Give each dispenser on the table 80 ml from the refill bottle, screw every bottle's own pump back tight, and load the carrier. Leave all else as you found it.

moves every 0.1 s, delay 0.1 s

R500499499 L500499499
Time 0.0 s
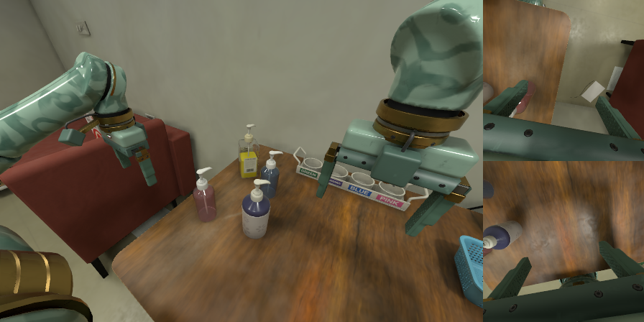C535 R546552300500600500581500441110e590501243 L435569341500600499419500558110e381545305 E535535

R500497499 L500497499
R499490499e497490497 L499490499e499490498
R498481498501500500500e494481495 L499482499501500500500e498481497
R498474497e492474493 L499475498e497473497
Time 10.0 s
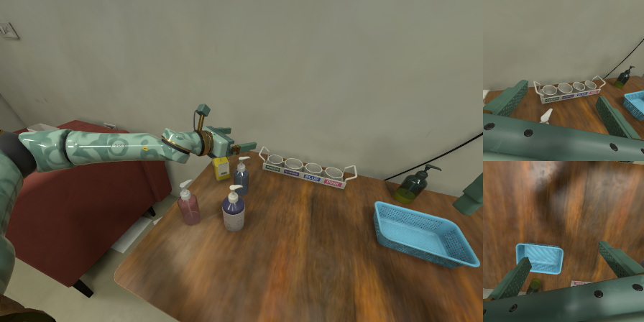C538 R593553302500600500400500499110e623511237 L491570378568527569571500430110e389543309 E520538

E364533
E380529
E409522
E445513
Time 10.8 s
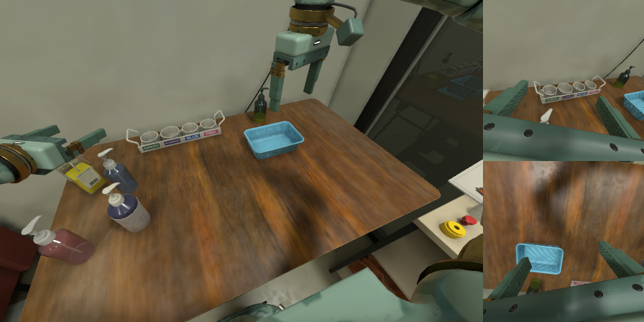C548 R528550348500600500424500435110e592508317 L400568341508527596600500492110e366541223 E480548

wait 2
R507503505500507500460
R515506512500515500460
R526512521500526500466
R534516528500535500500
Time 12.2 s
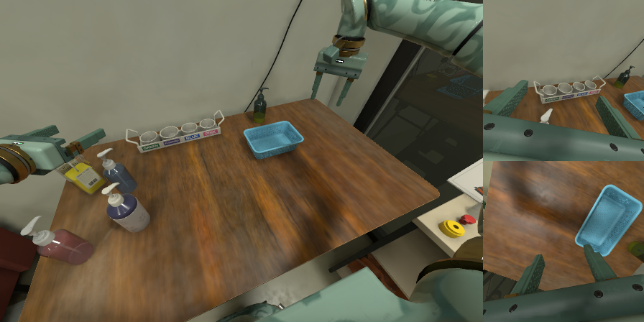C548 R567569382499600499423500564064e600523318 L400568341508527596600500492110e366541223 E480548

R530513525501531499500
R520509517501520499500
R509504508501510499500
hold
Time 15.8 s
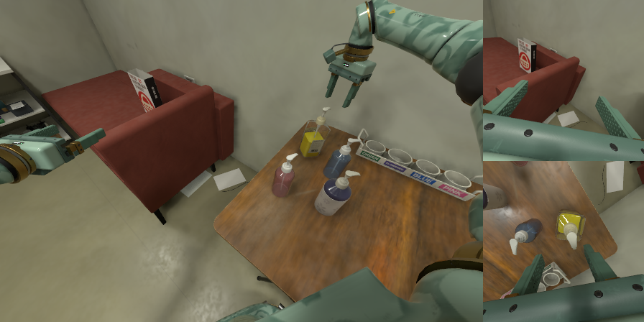C548 R579574391500600500455500589064e596526321 L401568341508527596600500492110e366541223 E480548

hold
hold
R497502501500507500492
R494507503500516500500
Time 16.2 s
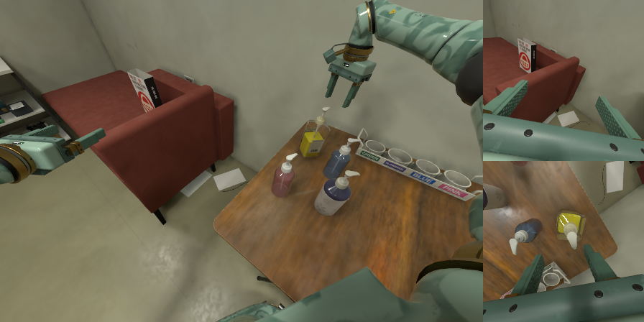C548 R579575391500600500456500590064e595526321 L401568341508527596600500492110e366541223 E480548

R489514505500525500500
R487522506501530500500
R489531505501525500500
R493537503501517500500
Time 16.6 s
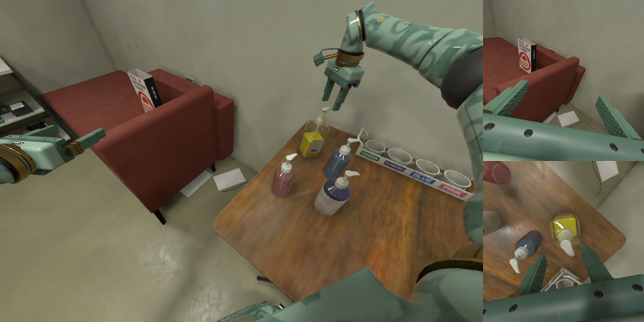C548 R575580393500600500486500599056e593529323 L401568341508527596600500492110e366541223 E480548

R497536501500508500500
R499531499
R500520499
R501511499
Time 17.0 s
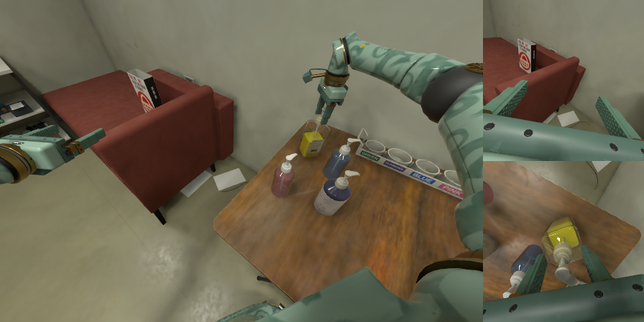C548 R572596394500600500501500600056e591538324 L401568341508527596600500492110e366541223 E480548

R500504500
R500501500501500500468
hold
hold
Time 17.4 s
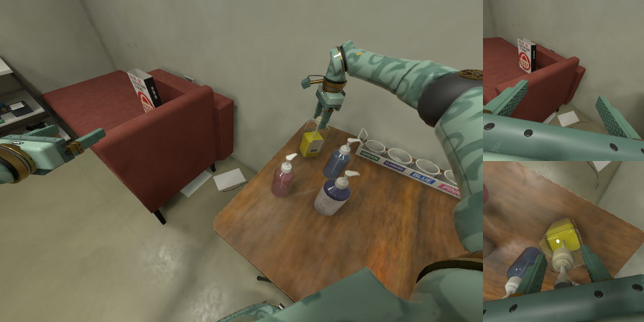C548 R572598394500600500501500600043e591538324 L401568341508527596600500492110e366541223 E480548

hold
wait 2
R500499499499500500504
R500498499
R498493498500499500500
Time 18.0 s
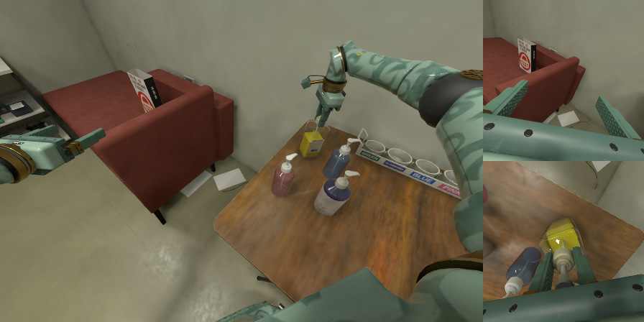C548 R572598394500600500501500600031e592538324 L401568341508527596600500492110e366541223 E480548

R493487496500496500500
R482482492500489500500
R469481487499481500500
R456487482499474501500
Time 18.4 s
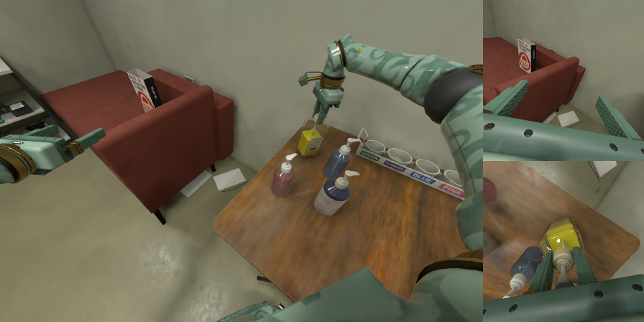C548 R565593391501600500486500599031e592535324 L400568341508527596600500492110e366541223 E480548

R448493478499469501500
R444497476500466501500
R443497476500466501500
R443497476499466501500
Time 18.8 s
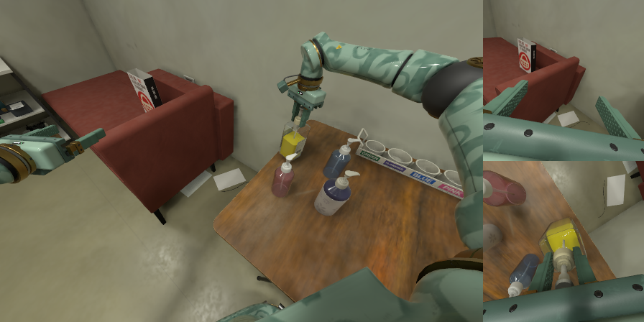C548 R543592382500600500442500582031e588534325 L401568341508527596600500492110e366541223 E480548

R444497476499466501500
R444497475500466501500
R444497475500466501500
R444497476500467500500
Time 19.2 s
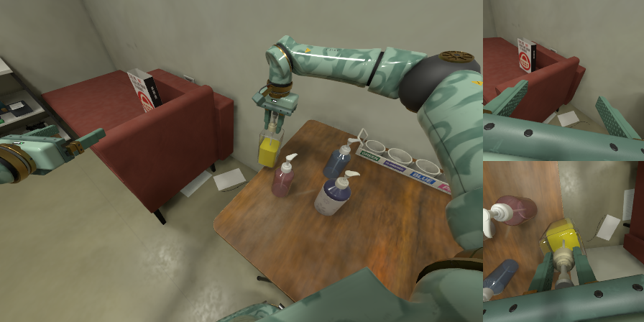C548 R519591372500600500410500544031e578532329 L401568341508527596600500492110e366541223 E480548

R444497476500467500500
R445497476500466501500
R445497476500466501500
R444497476500466501500
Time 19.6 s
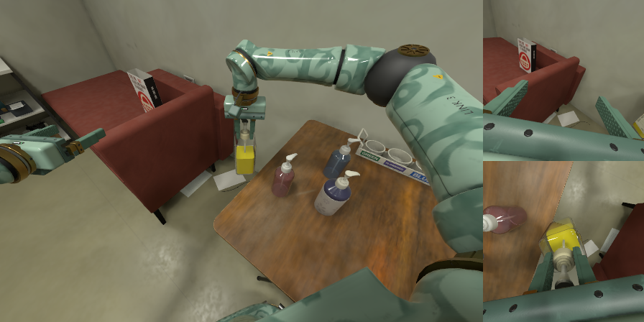C548 R496591362500600500400500496031e562531332 L401568341508527596600500492110e366541223 E480548

R444496476500467501500
R444496477500467501500
R445497477500467500500
R447497477501468500500
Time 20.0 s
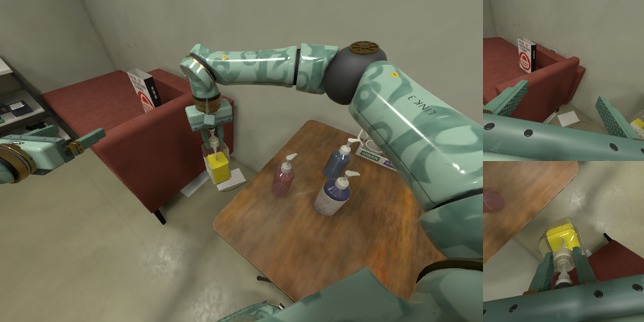C548 R475591353500600499411500455031e547530331 L401568341508527596600500492110e366541223 E480548

R451497479501470501500
R463497485500477501500
R476497490500485501500
R489497495
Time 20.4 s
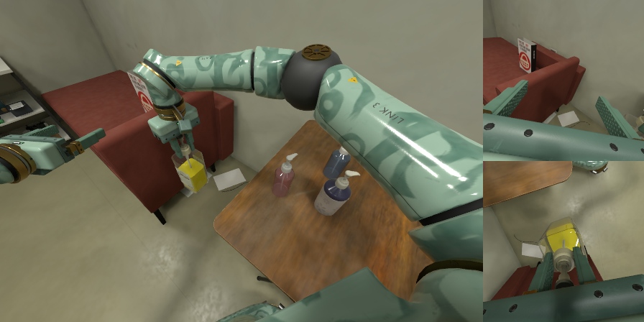C548 R457591346500600499435500424031e528530326 L401568341508527596600500492110e367541223 E480548

R497497498501498501500
hold
R501498500500500500500
hold
